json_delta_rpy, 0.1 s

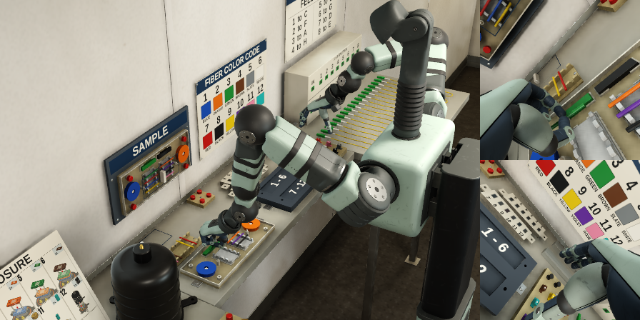R 428 -290 178, 0 1 -100, 100 0 0, 81, tips 13 -10 103, 18 89 104, 3 90 105, -11 90 102. L 480 226 36, 5 -5 -100, -99 -14 -5, 0, tips 14 -33 91, 16 -45 92, 6 -37 54, -8 -35 48. Base. Camera -364 1410 1194, 46 -72 -52, -85 -52 -2

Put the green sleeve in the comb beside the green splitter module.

{"left": {"position": {"x": -2.7, "y": -1.6, "z": -2.0}, "rotation": {"roll": -0.3, "pitch": 0.1, "yaw": -1.5}}}
